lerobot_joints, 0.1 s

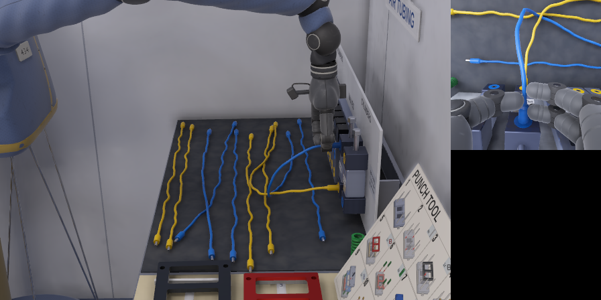R joints 115 30 -126 78 -70 23 47, 930 -285 166, 4 0 -100, 0 100 0, 3, tips 0 -14 158, 15 9 160, -15 13 159. Torso joints 647. Base. Camera 774 -1792 821, -5 91 -40, 100 4 -3
{"j1.pos": 114.9, "j2.pos": 29.5, "j3.pos": -125.5, "j4.pos": 78.5, "j5.pos": -70.3, "j6.pos": 23.3, "j7.pos": 46.8, "grip.pos": 2, "thumb_x.pos": 0.0, "thumb_y.pos": -14.1, "thumb_z.pos": 158.1, "index_x.pos": 15.2, "index_y.pos": 9.5, "index_z.pos": 159.5, "middle_x.pos": -15.2, "middle_y.pos": 13.1, "middle_z.pos": 158.9, "t1.pos": 647.3, "forward.pos": 0.0, "left.pos": 0.0, "turn_left.pos": 0.0}

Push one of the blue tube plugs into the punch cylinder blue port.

{"j1.pos": 115.3, "j2.pos": 29.8, "j3.pos": -125.4, "j4.pos": 79.0, "j5.pos": -70.7, "j6.pos": 23.4, "j7.pos": 47.0, "grip.pos": 14, "thumb_x.pos": 0.0, "thumb_y.pos": -22.3, "thumb_z.pos": 159.3, "index_x.pos": 15.2, "index_y.pos": 21.7, "index_z.pos": 159.6, "middle_x.pos": -15.2, "middle_y.pos": 21.8, "middle_z.pos": 160.0, "t1.pos": 647.4, "forward.pos": -0.1, "left.pos": 0.0, "turn_left.pos": 0.0}
